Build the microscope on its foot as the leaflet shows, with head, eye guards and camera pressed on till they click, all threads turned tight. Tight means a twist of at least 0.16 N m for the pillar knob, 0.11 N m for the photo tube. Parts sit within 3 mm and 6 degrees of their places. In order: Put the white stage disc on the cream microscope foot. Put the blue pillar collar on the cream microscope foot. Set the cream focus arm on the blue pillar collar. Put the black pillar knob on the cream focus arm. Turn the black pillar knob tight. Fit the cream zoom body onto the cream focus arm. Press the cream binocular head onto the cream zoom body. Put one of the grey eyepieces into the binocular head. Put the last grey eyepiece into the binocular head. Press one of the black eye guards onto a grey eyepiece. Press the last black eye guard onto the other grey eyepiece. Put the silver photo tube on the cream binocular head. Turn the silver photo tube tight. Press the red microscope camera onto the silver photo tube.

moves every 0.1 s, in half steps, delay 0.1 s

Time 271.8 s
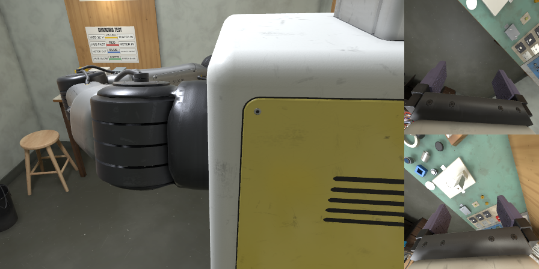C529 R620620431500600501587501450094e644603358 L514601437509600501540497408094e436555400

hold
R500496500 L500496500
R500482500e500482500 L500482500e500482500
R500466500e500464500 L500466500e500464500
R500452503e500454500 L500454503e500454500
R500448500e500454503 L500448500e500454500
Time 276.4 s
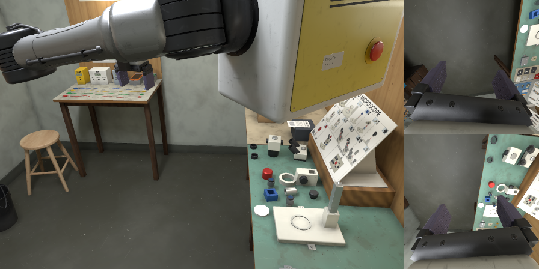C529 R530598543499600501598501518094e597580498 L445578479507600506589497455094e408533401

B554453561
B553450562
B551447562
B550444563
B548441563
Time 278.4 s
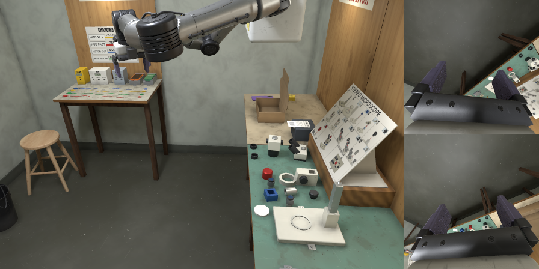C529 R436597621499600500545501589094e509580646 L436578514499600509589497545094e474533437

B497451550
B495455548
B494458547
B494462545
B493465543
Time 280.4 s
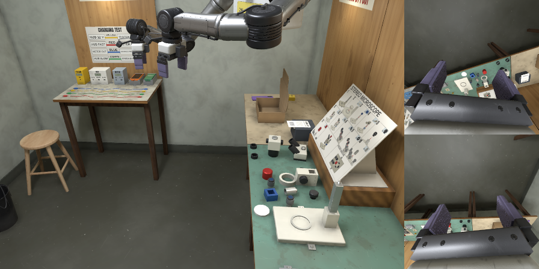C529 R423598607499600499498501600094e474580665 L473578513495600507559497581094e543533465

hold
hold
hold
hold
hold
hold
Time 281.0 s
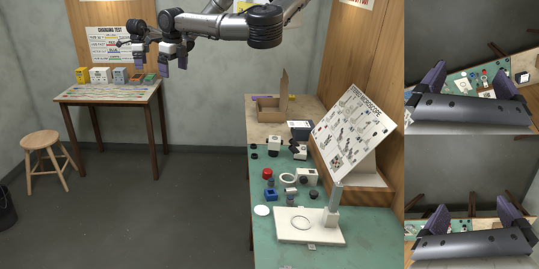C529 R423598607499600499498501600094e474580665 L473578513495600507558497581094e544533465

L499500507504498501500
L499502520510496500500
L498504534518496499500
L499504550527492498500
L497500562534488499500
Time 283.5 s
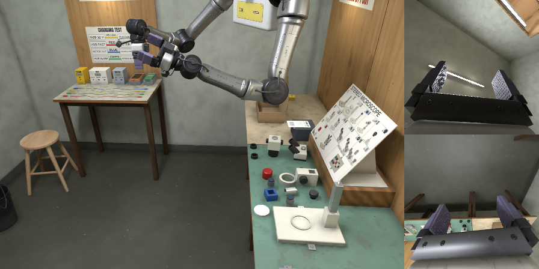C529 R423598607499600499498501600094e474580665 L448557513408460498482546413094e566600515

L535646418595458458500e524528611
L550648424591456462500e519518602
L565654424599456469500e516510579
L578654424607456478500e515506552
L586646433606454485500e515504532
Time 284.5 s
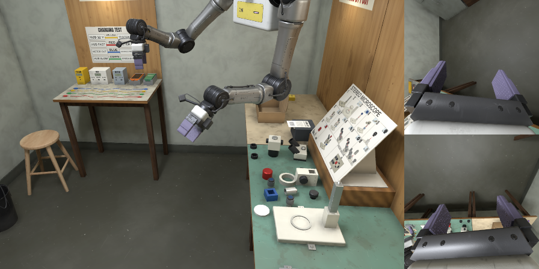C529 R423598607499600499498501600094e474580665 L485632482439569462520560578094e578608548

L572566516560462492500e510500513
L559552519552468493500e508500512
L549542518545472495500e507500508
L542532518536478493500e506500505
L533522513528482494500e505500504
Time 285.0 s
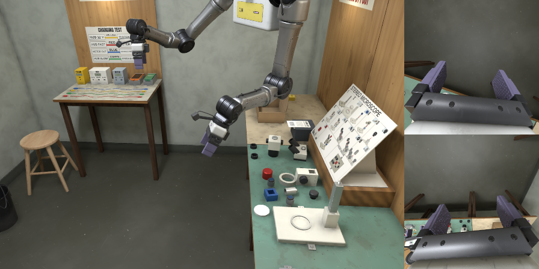C529 R423597607499600499498501600094e474580665 L502647486452587486493512599094e581608551

L521514509518488496500
L512508504508494499500
L503502502503498500500
hold
hold
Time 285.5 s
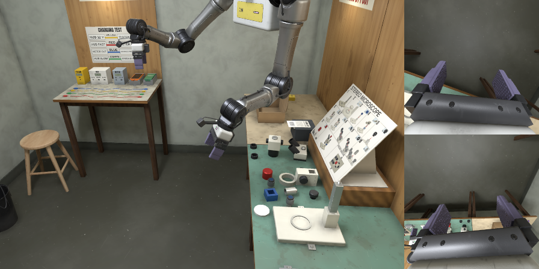C529 R423598607499600499498501600094e474580665 L506650488455589493485500599094e582608552

L500500500
L504502498500500500486
L517514488
L533528478
L549538467
L554544464
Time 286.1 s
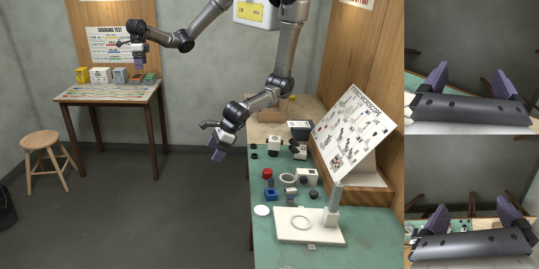C529 R423598607499600499498501600094e474580665 L509653486455589493485500599083e584608551

L557546461
L557546461
L558548462e536498467
L558548462
L558546462
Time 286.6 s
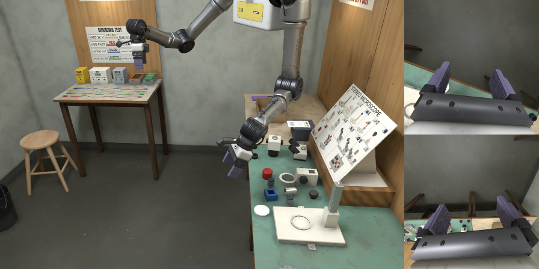C529 R423598607499600499498501600094e474580665 L525666476455589493485500599080e592608544

L557546463
L558546462
L557546461
L557546461
L555544462
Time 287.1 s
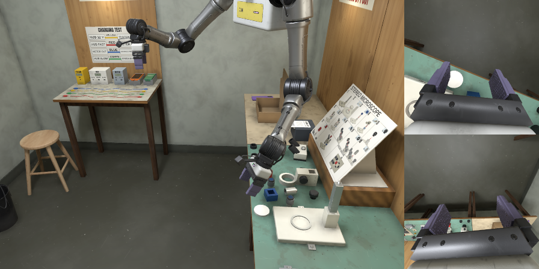C529 R423598607499600499498501600094e474580665 L540678465455589493485500599080e598607534

L548538469
L537530476
L521516486
hold
hold
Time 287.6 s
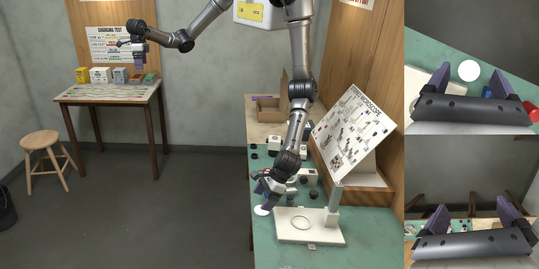C529 R423598607499600499498501600094e474580665 L552687457454589493485500599080e600605526

hold
hold
L496518499
L493534499
L491536498
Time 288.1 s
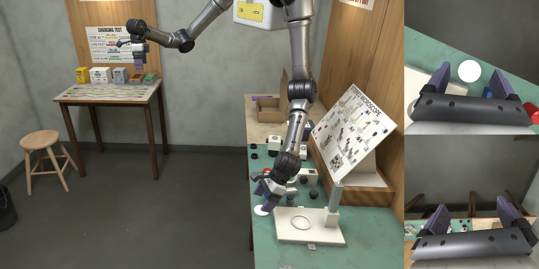C529 R423598607499600499498501600094e474580665 L551690457455589493485500599080e599605525

L494534498
L494530498
L493522499
L497510500
hold
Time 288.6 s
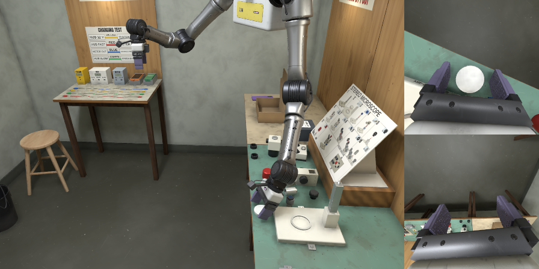C529 R423598607499600499498501600094e474580665 L549698457454589493485500599080e592604519

hold
L500500500501500498460
L500500500501500498460
L500500500500500500460
L500500500500500500460
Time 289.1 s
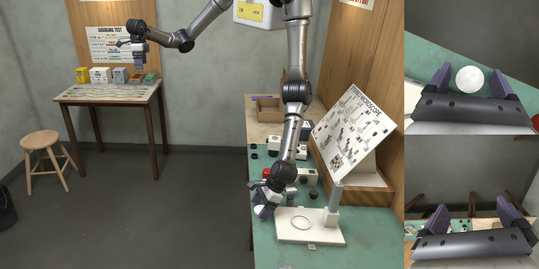C529 R423598607499600499498501600094e474580665 L549698457455589493485500599073e592604519

L500500500500500500460
L500500500500500500460
L500500500500500500490
L500500500500500500490
L500500500500500500490
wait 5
L502476497500498500500
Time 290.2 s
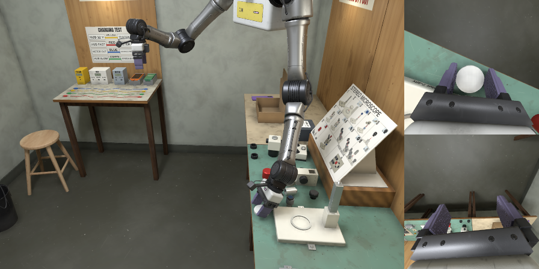C529 R423598607499600499498501600094e474580665 L549698457455589493485500599056e592604519

L512452492500492500500
L540442473500474500500
L564444454500454500500
L580456444500444500500
L584470442500440500500
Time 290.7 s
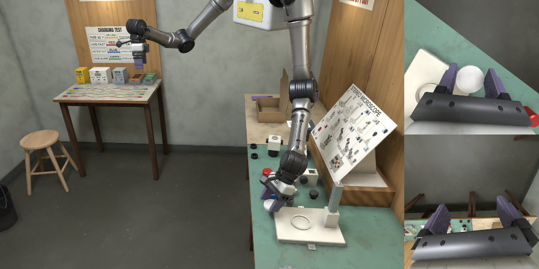C529 R423598607499600499498501600094e474580665 L559685450458589483462500592056e600605526

L586480440500438500500
L583490443498442499500
L566508455498454499500
L544524471500468500500
L521530486500484500500
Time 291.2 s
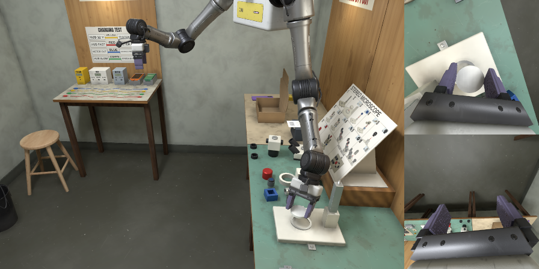C529 R423598607499600499498501600094e474580665 L580683436471589465422499563056e601605525

L507526495
L500516500
hold
hold
hold
hold
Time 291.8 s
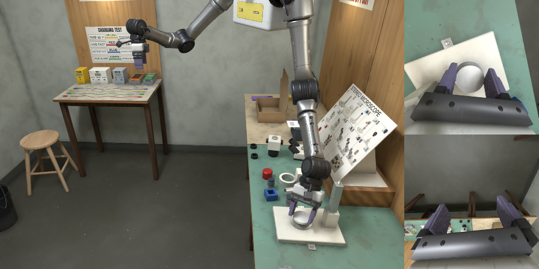C529 R423598607499600499498501600094e474580665 L581687435473589464419500559056e599604521

L502506501500500497500
L503512502
L502516501501500498500
L500518500
L498516499
L500514500
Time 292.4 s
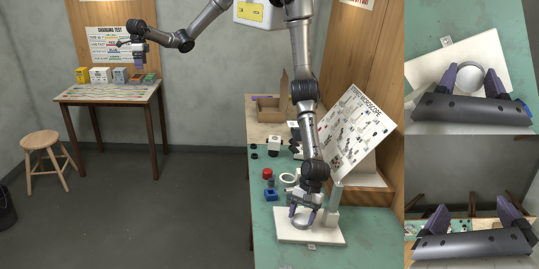C529 R423598607499600499498501600094e474580665 L582691435474590464419500559056e598603519

hold
hold
L500502500500500500515
hold
hold
hold
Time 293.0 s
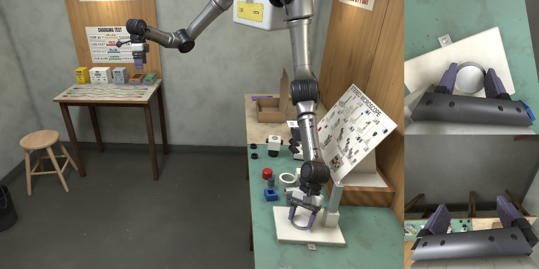C529 R423598607499600499498501600094e474580665 L582692435474590464419500559056e598603518

hold
hold
hold
hold
L503486510
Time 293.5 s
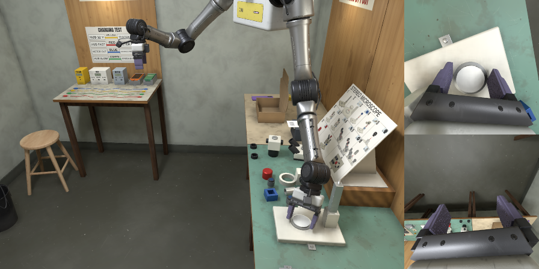C529 R423598607499600499498501600094e474580665 L582692435474590464419500559071e598603517

L506466515500500500495e525510543
L510446513
L508436506
L502442501
L500458500
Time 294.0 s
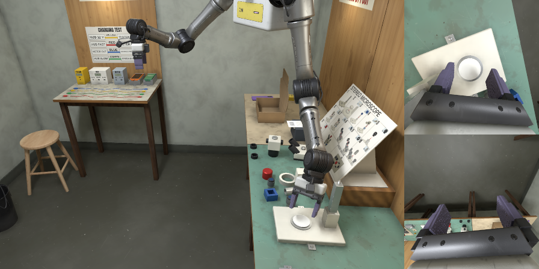C529 R423598607499600499498501600094e474580665 L584680438474590464420500559066e603605527

L500478500
hold
hold
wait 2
L498500499498502499500
L494500501498508496500
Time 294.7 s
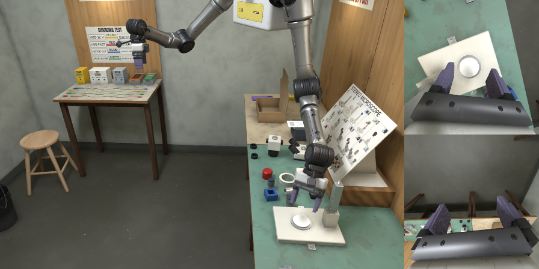C529 R423598607499600499498501600094e474580665 L584676438474590464419500559066e604605530

L489500501499514494500
L485500503498522493500
L478502505497530490500e499498494
L474502507497538488500e498498493
L465502508494544485500e497498490
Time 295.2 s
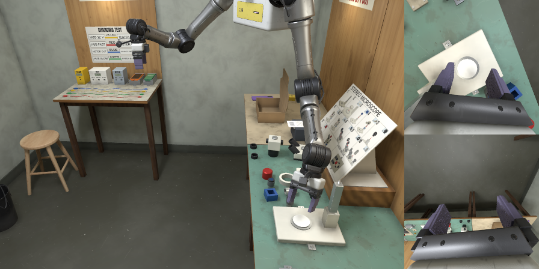C529 R423598607499600499498501600094e474580665 L580677438474591467431506572066e605605529

L466504511494552482500e500498490
L462504516494558482500e499498489
L459504516494564482500e500498487
L458504518493570479500e500498484
L460506522493576479500e500496484
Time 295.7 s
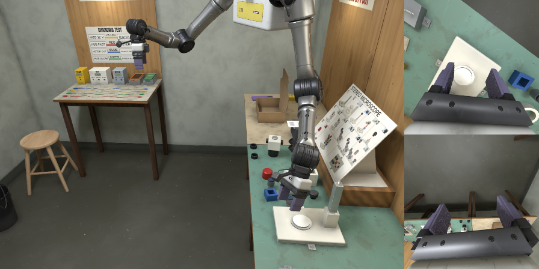C529 R423598607499600499498501600094e474580665 L570677442474593475476519595066e604604526

L460506525493580479500e500496484
L462508529492584478500e500496484
L462508531492586478500e500496484
L468510534493588479500e500494484
L473510534496592479500e501496483
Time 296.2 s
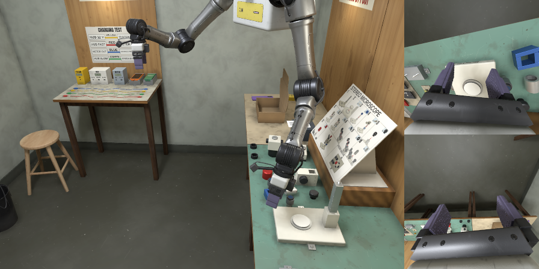C529 R423597607499600499498501600094e474580665 L560679449479597487553523582066e604603522

L476510537496594479500e501496483
L479510537498594480500e500496484
L485512539499592482500e500494484
L489512537501590483500e500494484
L495512535504588482500e501494486
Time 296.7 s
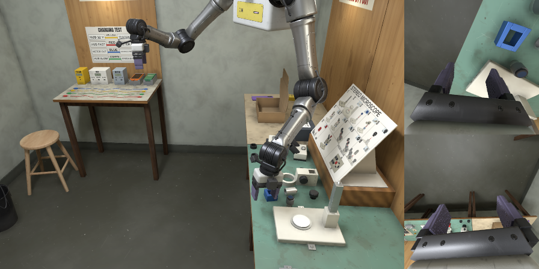C529 R423597607499600499498501600094e474580665 L553682459491600497599509510066e604602517

L498510534505586484500e501496486
L502510532505582484500e503496487
L505510532507578485500e502494488
L506510531508572486500e500494490
L509508525510566487500e502496491
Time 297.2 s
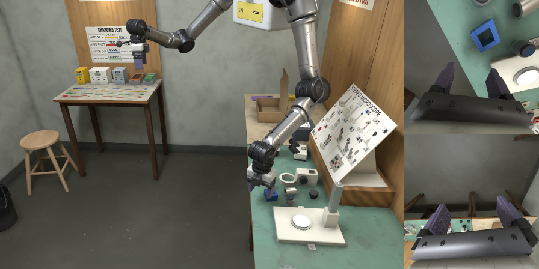C529 R423598607499600499498501600094e474580665 L553685468507600502576496436066e605601514

L510508523509560489500e502496491
L511506521509554489500e503496492
L512504517509548489500e501496493
L510504513507540491500
L507504511507532495500
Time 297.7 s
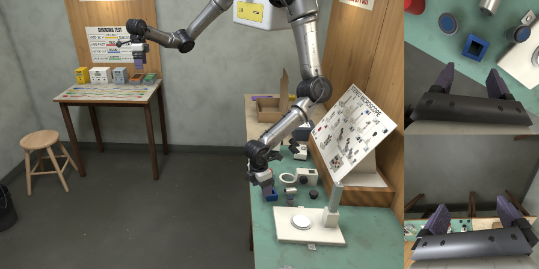C529 R423598607499600499498501600094e474580665 L556687474519598503531497405066e605600511

L505504509505524497500
L505502507504516495500
L503500502502508497500
hold
hold
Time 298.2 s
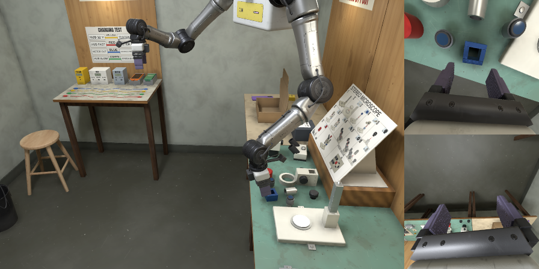C529 R423598607499600499498501600094e474580665 L557688476524597503511500401066e605599510

hold
L502516501
L504534501
L506538502
L504534501
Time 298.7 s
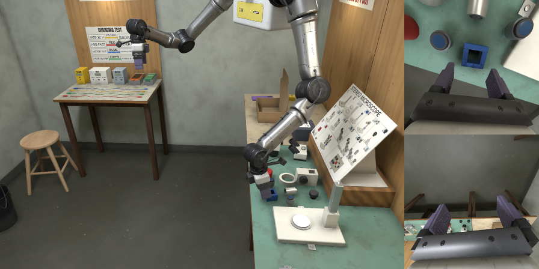C529 R423598607499600499498501600094e474580665 L558693476524597503511500401066e603599510

L504528501
L502520501
L503512500
L501504498
hold
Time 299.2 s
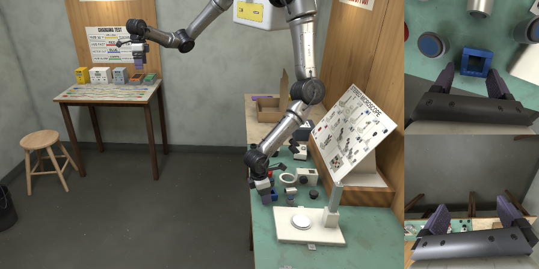C529 R423598607499600499498501600094e474580665 L559698477524597503511500401066e599600511

L498498499499500502460
L500500500499500502460
L502500501500500500460
hold
L500500500500500500460
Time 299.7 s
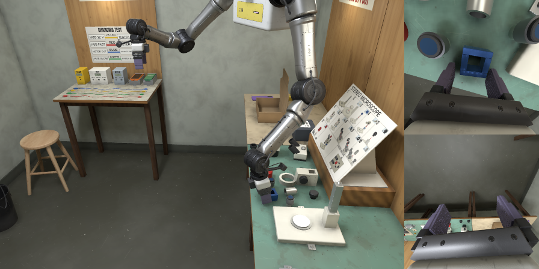C529 R423598607499600499498501600094e474580665 L559698477524597502511500401058e599600511

L500500500500500500460
L500500500500500500460
L500500500500500500490
L500500500500500500490
L500500500500500500490
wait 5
L500474500
L501446498
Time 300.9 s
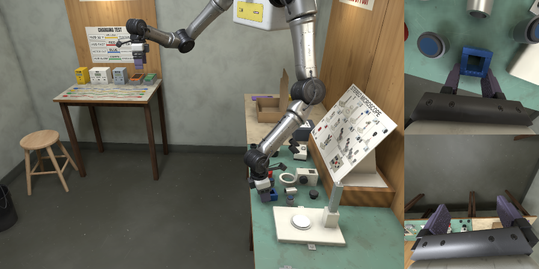C529 R423598607499600499498501600094e474580665 L559698477524597502511500401043e599600511

L506416492
L513396487e568478488
L528390474501504498500
L542396459501506498500
L554404448500508500500
